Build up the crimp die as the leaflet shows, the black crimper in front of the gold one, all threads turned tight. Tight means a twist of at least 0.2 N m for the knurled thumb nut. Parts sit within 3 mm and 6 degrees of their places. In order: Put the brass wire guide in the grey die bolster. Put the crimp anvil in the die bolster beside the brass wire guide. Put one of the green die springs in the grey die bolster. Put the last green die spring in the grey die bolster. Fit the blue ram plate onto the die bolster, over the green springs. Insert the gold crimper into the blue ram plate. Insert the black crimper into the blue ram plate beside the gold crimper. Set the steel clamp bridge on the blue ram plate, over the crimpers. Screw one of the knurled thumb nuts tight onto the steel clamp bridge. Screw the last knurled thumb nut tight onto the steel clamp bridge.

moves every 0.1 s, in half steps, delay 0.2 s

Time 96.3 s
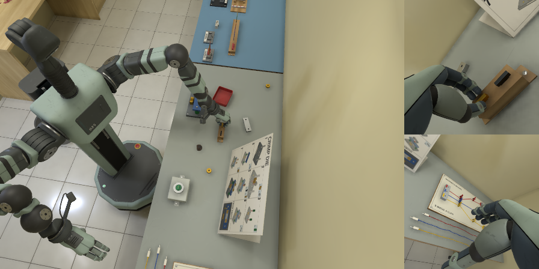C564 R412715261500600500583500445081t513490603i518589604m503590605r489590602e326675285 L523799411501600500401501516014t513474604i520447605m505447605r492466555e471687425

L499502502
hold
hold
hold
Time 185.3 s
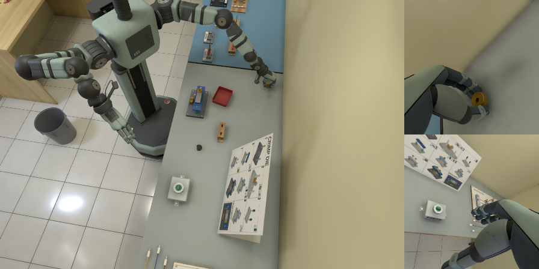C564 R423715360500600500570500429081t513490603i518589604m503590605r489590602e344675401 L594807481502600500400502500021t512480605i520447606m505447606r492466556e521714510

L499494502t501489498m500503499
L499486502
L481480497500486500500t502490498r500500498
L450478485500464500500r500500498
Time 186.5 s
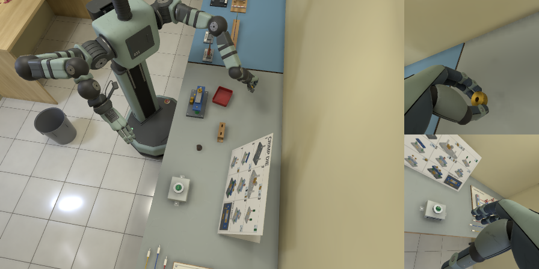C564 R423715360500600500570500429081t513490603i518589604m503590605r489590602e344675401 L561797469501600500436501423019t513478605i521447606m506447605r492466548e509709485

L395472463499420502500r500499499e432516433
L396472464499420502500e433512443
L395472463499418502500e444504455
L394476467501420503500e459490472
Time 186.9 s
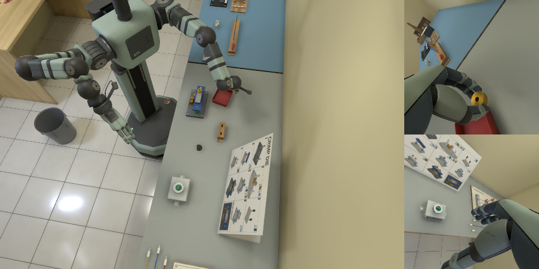C564 R422715359500600500570500429081t513490603i518589604m503590605r489590602e344674401 L539792461501600500488500401019t513478605i521447606m506447605r492465548e495710471

L394474467501420503500e480472491
L394474467502418501500e504468508
L399476468500420500500e530466527
L402480470501424503500e555478547
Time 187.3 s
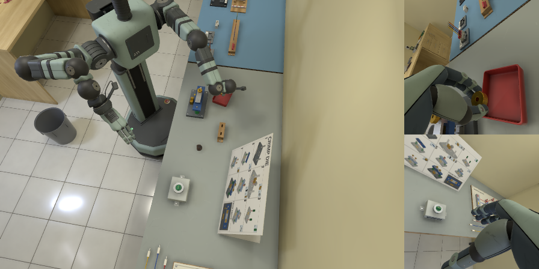C564 R422715359500600500570500429081t513490603i518589604m503590605r489590602e344675401 L517787453500600500544500410019t513478605i521447606m506447605r492464547e491705469

L410482473501432503500e570494561
L419484474499438502500e568504567
L434490477499448502500e557520558
L451498484499462502500e539534538
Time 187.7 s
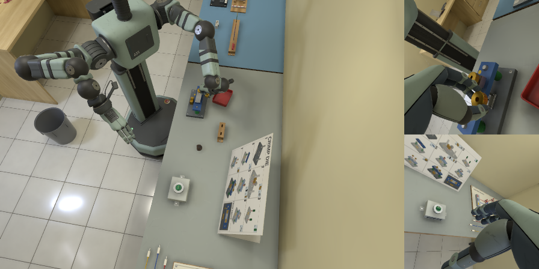C564 R422715360500600500570500429081t513490603i518589604m503590605r489590602e344675401 L498783446500600501583501445018t513478605i521447606m506447605r492464547e504702480

L472504491499478502500e519532518
L488502497
hold
L498498503498498499500
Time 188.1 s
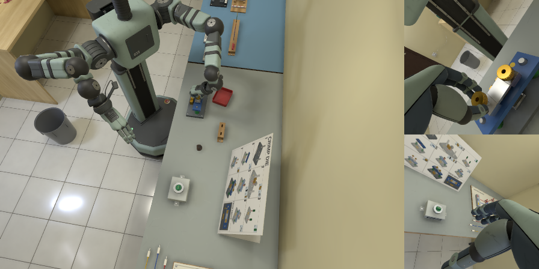C564 R422715360500600500570500429081t513490603i518589604m503590605r489590602e344675401 L489783443499600500594501466018t513478605i521447606m506447605r492464547e510708486

hold
hold
hold
hold
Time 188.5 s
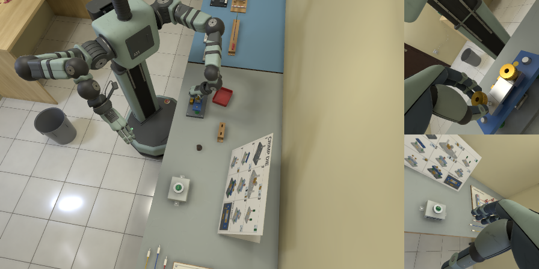C564 R422715359500600500570500429081t513490603i518589604m503590605r489590602e344675401 L489783443500600500594500467018t513478605i521447606m506447605r492464547e510708487

L501500503
L501500506
hold
hold
Lt503488497r499499500
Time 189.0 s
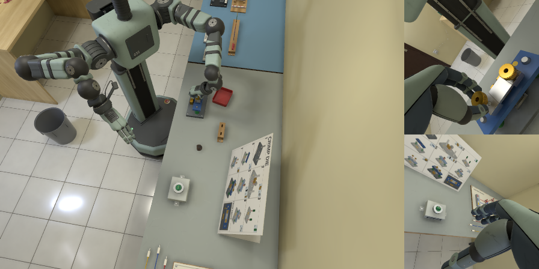C564 R422715359500600500570500429081t513490603i518589604m503590605r489590602e344675401 L489783443500600500594500467018t513478605i521447606m506447605r492464547e510708487

hold
hold
L501500503
L502502501501502498500
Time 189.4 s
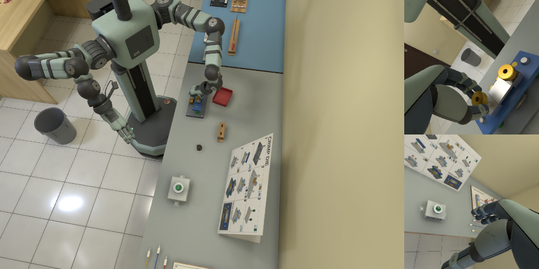C564 R422715359500600500570500429081t513490603i518589604m503590605r489590602e344675401 L489783443500600500594500467019t514478605i521447606m506447605r491464547e510708487

L501504503
L501506503
L499508504
L499506504t501487497i498509497m499503499
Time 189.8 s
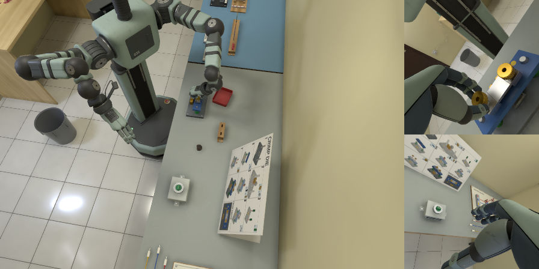C564 R422715359500600500570500429081t513490603i518589604m503590605r489590602e344675401 L489784443500600501594500466019t514478605i521447606m506447605r491464547e510708486

L499506504
L499506502
L498504503
hold
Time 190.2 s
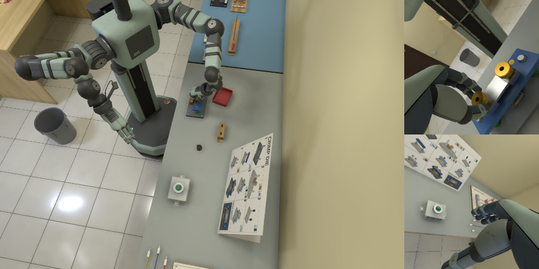C564 R422715360500600500570500429081t513490603i518589604m503590605r489590602e344675401 L490786443500600500594500466019t513478605i520447606m505447605r491464547e509709486

hold
L498500503500532500500e460472456
L499502504500566500500t502481494i498511496m500506498
L499500504500594500500t502477492i498512495m500507497
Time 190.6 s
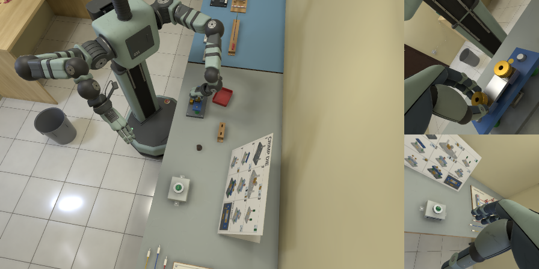C564 R422715360500600500570500429081t513490603i518589604m503590605r489590602e344675401 L489786443500600500593500464018t513478605i520447606m505447605r491464547e507707483

L499500504500608500500
L501500503498616499500i499513496
L501500506499618502500
L501500506499618502500
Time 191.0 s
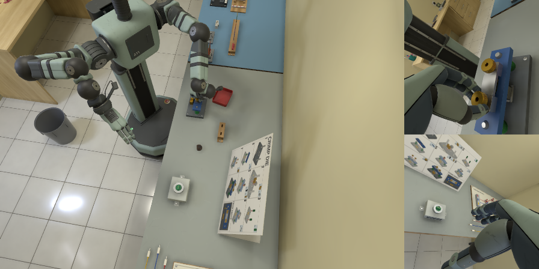C564 R422715359500600500570500429081t513490603i518589604m503590605r489590602e344675401 L489786443501600500549500413017t514477604i520446605m505448605r491464547e484698466

L502500504500618500500e446472488
L502500504500618500500e476474500
L502500504500618500500e496472509
L502500504499618502500
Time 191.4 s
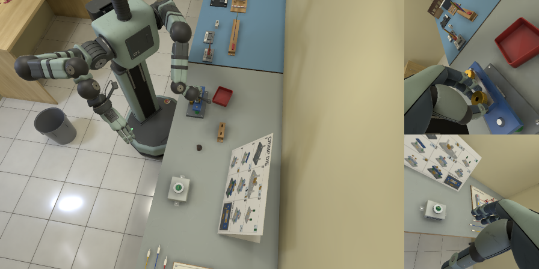C564 R422715360500600500570500429081t513490603i518589604m503590605r489590602e344674401 L489786443500600500467500406017t514477604i521447606m505448605r491464547e472691463

L503500502499616502500e513464521
L502500501497618501500e529472525
L502500501497618501500e542476531
L502500501499616502500
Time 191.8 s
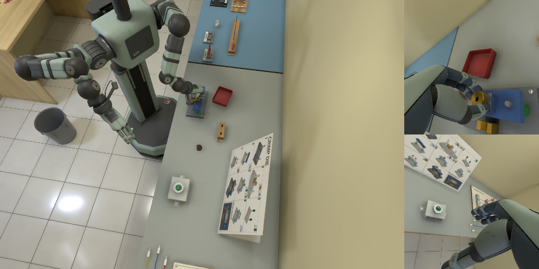C564 R422715360500600500570500429081t513490603i518589604m503590605r489590602e344674401 L490786443500600500407500463017t513477604i521447606m505448605r491464547e475684468

L500500500499614502500
L500500500499606502500i496514495
L499500502499596502500e553474557
L499500502499588502500e535468552
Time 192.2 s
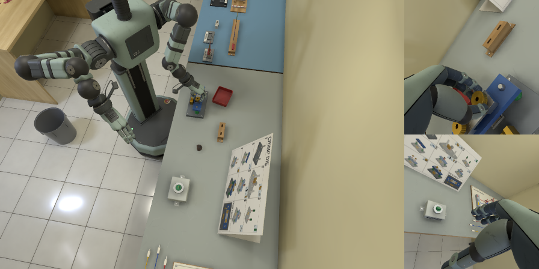C564 R422715360500600500570500429081t513490603i518589604m503590605r489590602e344675401 L490786443499600500410499544017t513477604i521447606m505448605r491464547e485677476

L499500502497582501500e540478556
L499500502497578501500
L499500502499578502500
L499500502500586500500
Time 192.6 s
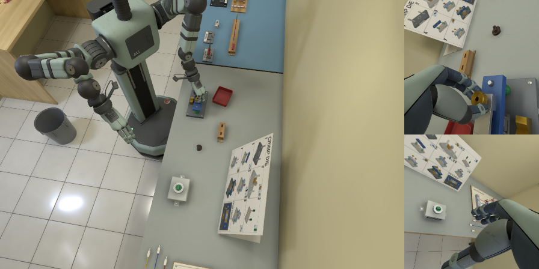C564 R422715359500600500570500429081t513490603i518589604m503590605r489590602e344675401 L490786443500600500453500588017t513477604i519446606m504448605r491464547e495673489

L499500502500592500500
L499500502499600502500t501479493m501506498
L499500502499608502500
L498500503497616501500
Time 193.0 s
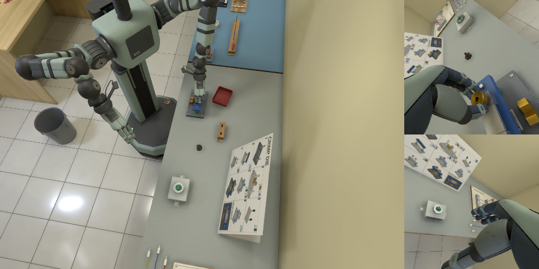C564 R423715360500600500570500429081t513490603i518589604m503590605r489590602e344675401 L490786443499600501512499599017t513477604i519446606m504448605r491464547e506677500

L498500503498620499500
L498500503500618500500
L498500503500616500500
L498500503499616502500
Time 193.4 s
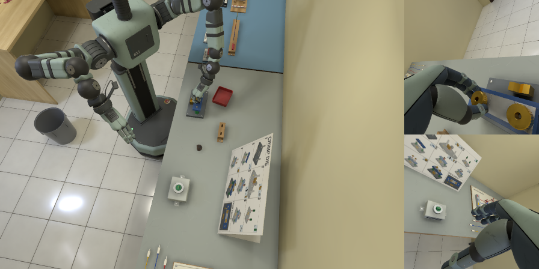C564 R422715360500600500570500429081t513490603i518589604m503590605r489590602e344675401 L490786443500600500582500557017t513477604i520446606m506447605r491464547e505682493

L498500506500618500500
L498500506500616500500
L498500506500616500500
L499500504500604500500
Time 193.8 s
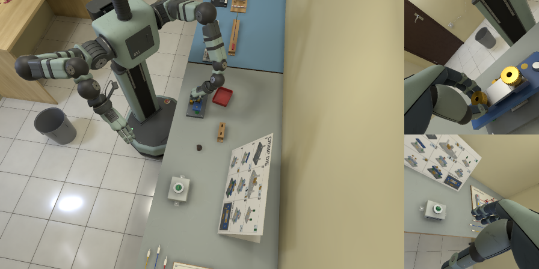C564 R422715359500600500570500429081t513490603i518589604m503590605r489590602e344675401 L490786443501600500597499476018t512477604i520447606m506447605r491464547e494688477

L499500504500590500500
L499500504500558500500
L499500504500526500500
hold
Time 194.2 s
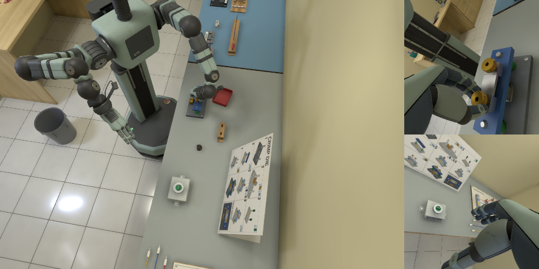C564 R422715359500600500570500429081t513490603i518589604m503590605r489590602e344675401 L489786443501600500558500418018t513477604i520447606m506447605r491464547e479691466

hold
Lt501481494i499513496
L501500503500498500500t500491498i499506498m500503499
Lt501500500i499500500m500499500
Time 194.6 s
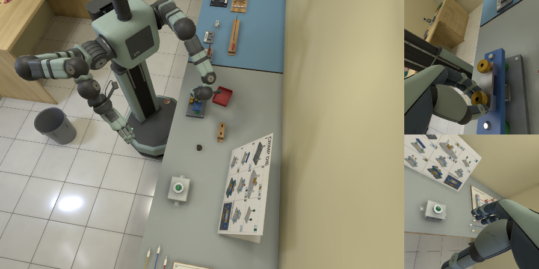C564 R422715360500600500570500429081t513490603i518589604m503590605r489590602e344675401 L489786443501600500553500415018t512477604i520447606m506447605r491464547e478691466

L501500503500496500500t500501500i499499500
Li500499500m500499500
L501500503500490500500t500500499i500499500m500499500
L501500503500466500500t500501500i500498500m500498500
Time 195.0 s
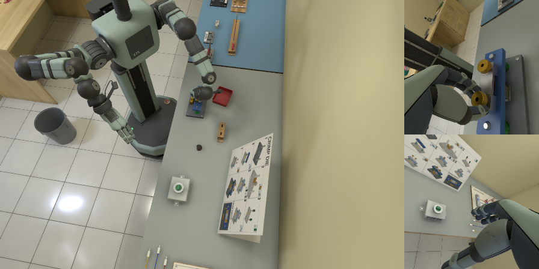C564 R422715360500600500570500429081t513490603i518589604m503590605r489590602e344675401 L489786443501600501555500416021t512479605i520445606m506446605r491464547e479691466

L499500504498436499500t501505500i499493500m500494500r500501501
L501500506498408499500t501508500i500492499m500492500r500501504
L501498503500392500500t501506500i500494499
L501498503500386500500t500501500r500501505
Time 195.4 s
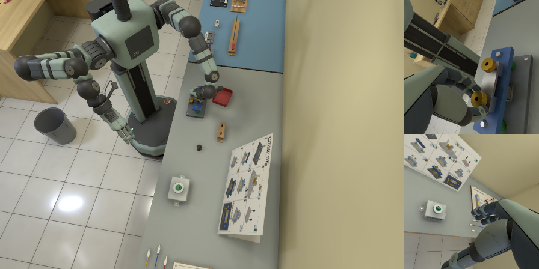C564 R422715359500600500570500429081t513490603i518589604m503590605r489590602e344675401 L489786443501600500579499438028t512482605i519441606m506442605r491464548e490689473

L499498502500386500500r501501504e566478581
L499496502500384500500r501501504
L499498502500384500500i500501500
L501498503501384498500
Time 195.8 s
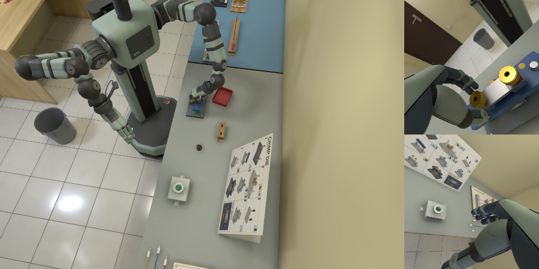C564 R422715360500600500570500429081t513490603i518589604m503590605r489590602e344675401 L490786443500600501599500517036t513485605i519437605m506437605r492466553e504684489

L500498500501384498500
L500498500499386497500
L502500501499386497500
L502500501498392499500
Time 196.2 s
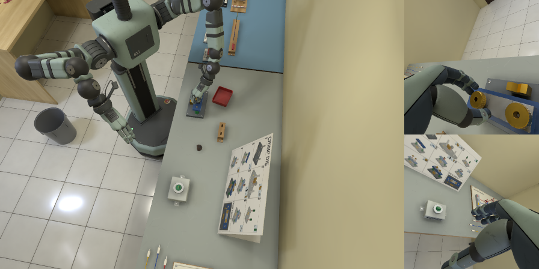C564 R422715360500600500570500429081t513490603i518589604m503590605r489590602e344675401 L490786443500600502553499585035t513484605i519438605m506437605r492466555e507679500

L502500501500398500500e482494476
L500498500501408498500e476498460
L502496501499418497500
L502498501499424497500e433494421
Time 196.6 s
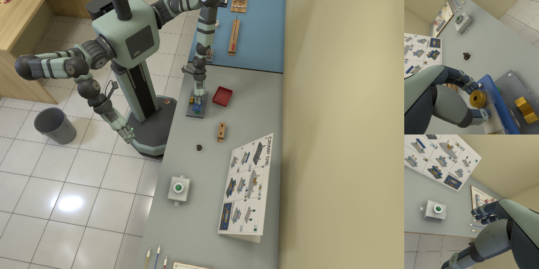C564 R422715360500600500570500429081t513490603i518589604m503590605r489590602e344675401 L490786443499600501480499598035t513484605i519438605m506437605r492466555e503676496

L500500500501424498500e447516428
L500500500500416500500e459534432
L503498502498410499500
L502498504501400498500e440530435
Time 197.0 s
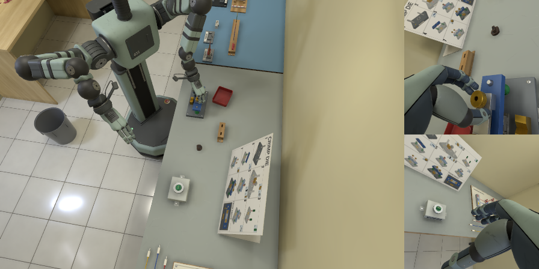C564 R422715359500600500570500429081t513490603i518589604m503590605r489590602e344675401 L489786443499600500431499572035t513484605i519438605m506437605r492466555e492678481

L502498504502388497500
L501500503501382498500e448532453
L501500503499382497500
L501500506501384498500e468534469
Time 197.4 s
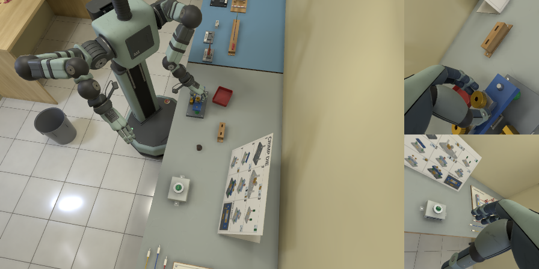C564 R422715359500600500570500429081t513490603i518589604m503590605r489590602e344675401 L490786443499600500400499506035t513484605i519438605m506437605r492466555e480684470

L500500507500382500500e469532472
L499498504500382500500e475534476
L498498503500386500500e486536481
L498500503500386500500e497534486
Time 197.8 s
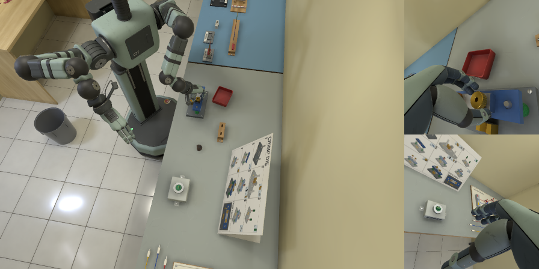C564 R422715359500600500570500429081t513490603i518589604m503590605r489590602e344675401 L490786443500600499430500429035t513484605i519438605m506437605r492466555e475691464

L499500504500386500500e518532495
L499498504500384500500e543532507
L499498504500386500500e570528525
L498500506502386501500e596524548
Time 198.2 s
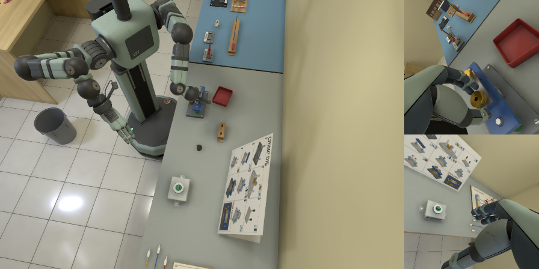C564 R422715359500600500570500429081t513490603i518589604m503590605r489590602e344674401 L490786443501600499506499400035t513484605i519438605m506437605r492466555e479697464

L498500506502386501500
L499498504500398500500
L499498504500414500500
L499498504500444500500e558542561
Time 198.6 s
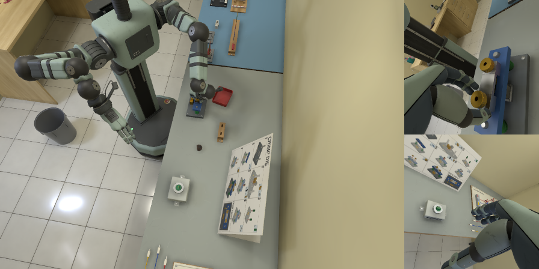C564 R422715359500600500570500429081t513490603i518589604m503590605r489590602e344675401 L490786443500600500578500437035t513484605i519438605m506437605r492466555e501704477

L498498503500476500500
L497498501
hold
Lt500499500m500501500
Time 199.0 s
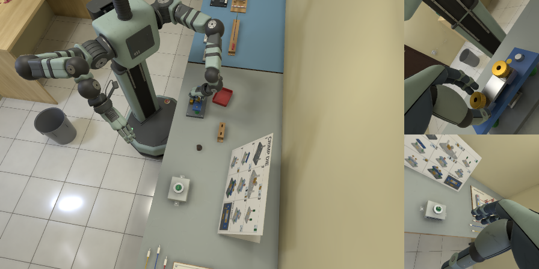C564 R423715360500600500570500429081t513490603i518589604m503590605r489590602e344675401 L490786443500600500594500466035t513484605i519438605m506437605r492466555e510709486

L499498504500500500500t500495500i500504500m500505500
hold
Lt500495500i500504500m500505500
Lt500495500i500504500m500505500
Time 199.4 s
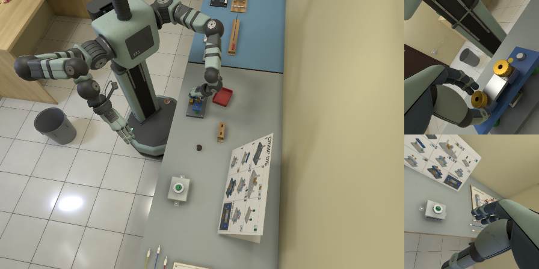C564 R422715359500600500570500429081t513490603i518589604m503590605r489590602e344675401 L490786443500600501594500466030t513482605i519440605m506440605r492466555e510709486

Lt500496500i500504500m500505500
Lt499500500i500504500m500505500
L499500504i500504500m500501500
Lt500496499i500501500m500502499
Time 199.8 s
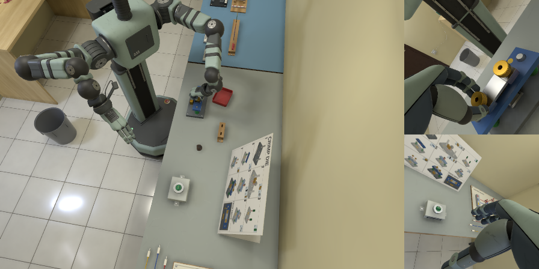C564 R422715359500600500570500429081t513490603i518589604m503590605r489590602e344675401 L490786443500600501594500466022t513479605i520445605m506445606r492466555e509709486

Lt501487497i500503499m499505498r500500499
Lt502479494i499507498m499509496r500500497
Lt502477493i499509497m499511496
L498500503500502500500t502480493
L498500503500526500500t502485496i499507498m500508497r500500498e467476463
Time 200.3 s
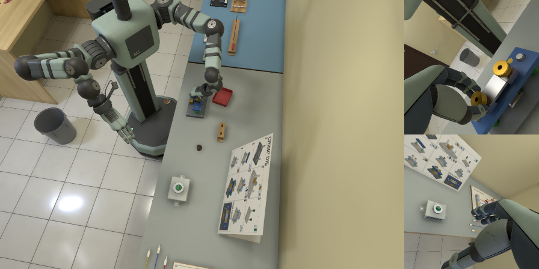C564 R422715359500600500570500429081t513490603i518589604m503590605r489590602e344675401 L490786443500600500594500466018t513477604i520445605m505446605r492466553e510709486

L498500503500558500500t502484495i499507498r500500498
L498500503500586500500t501481494i499508498m500509497r500500498
L499500504498604499500t501479493i499509497m500509496r500500498
L499498504497616501500t501478492m500509496r500500498
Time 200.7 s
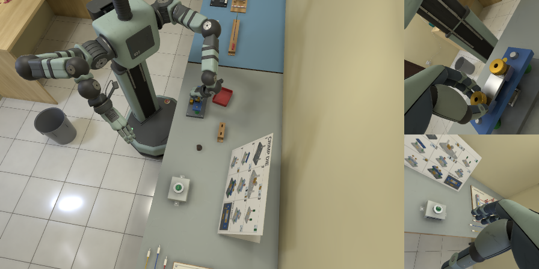C564 R422715360500600500570500429081t513490603i518589604m503590605r489590602e344675401 L490786443500600501581500442018t514477605i520446605m505447605r492466551e497702474

L499498504499618502500i498510497m500510496r500500498
L501500506500618500500r500499498
L501500506500618500500e439474483
L501500506500618500500t499481493i498509497m500509496e475480498
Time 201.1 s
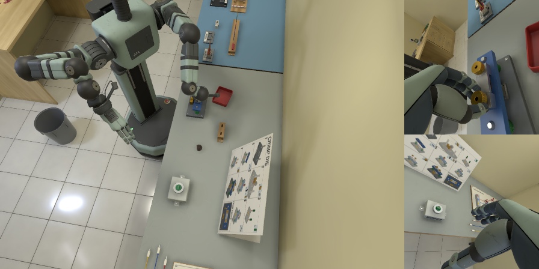C564 R422715359500600500570500429081t513490603i518589604m503590605r489590602e344675401 L490786443500600500513500401017t514476604i520446605m504447605r492466549e475694463

L502500504500618500500t499479493i498510497r499499499e490472508
L502500504499618502500e498464513
L501498503499616502500i499510497e508462520
L501498503499616502500e525470524
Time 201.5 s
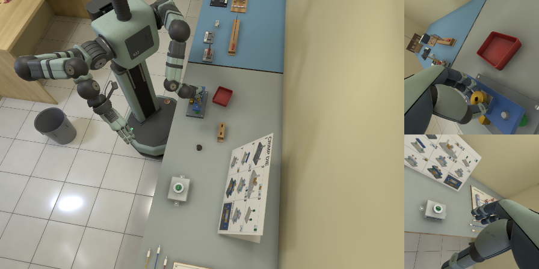C564 R422715359500600500570500429081t513490603i518589604m503590605r489590602e344674401 L490786443500600500433500425018t514477604i519446605m504447605r491464547e472688465

L499500502499618502500e539476528
L499500502497618501500e555480537
L499500502497616501500
L499500502499608502500
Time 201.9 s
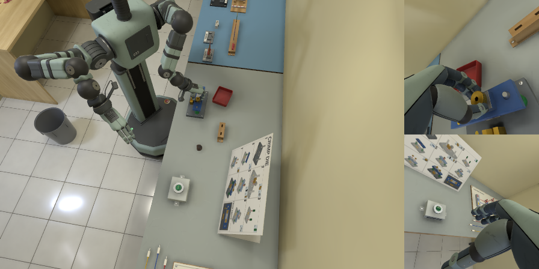C564 R422715359500600500570500429081t513490603i518589604m503590605r489590602e344675401 L490786443500600500400500501017t514476605i520446605m504447605r491464547e480682471

L499500502499598502500e559472559
L501500503499588502500e543468558
L501500503499584502500e529466553
L499500502499578502500t499479492m501510496e538482555
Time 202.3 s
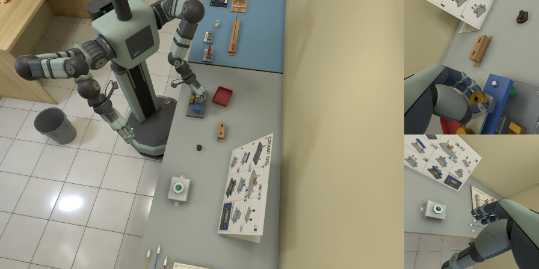C564 R422715360500600500570500429081t513490603i518589604m503590605r489590602e344675401 L490786443500600500428500569017t514476604i520446605m504447605r491464547e490675482

L499498502499578502500
L501500503499582502500
L501500503499588502500t499486496i499507498m500507498
L499500502499598502500t499484495m500507497
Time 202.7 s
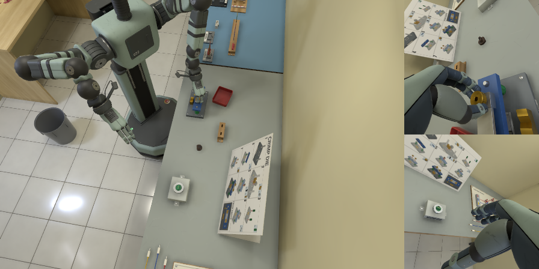C564 R422715359500600500570500429081t513490603i518589604m503590605r489590602e344675401 L490786443500600501476499597018t512476604i520446605m505446605r491464547e501675495

L499500502499608502500t500482494i498509497m500509497
L499500502497616501500t501480493i498510497m500510496
L499500502498618499500t501479493
L499500502500616500500
